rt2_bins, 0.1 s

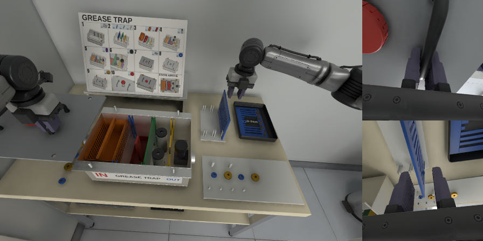R 555 -315 196, 1 2 -100, -55 -84 -2, 30. L 659 315 227, 1 1 -100, -53 -85 -2, 12. Base. Camera 213 156 615, 56 -36 -75, -49 -87 6

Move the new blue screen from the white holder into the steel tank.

0 129 131 128 127 128 128 173 128 128 128 128 128 128 255 128 128 128
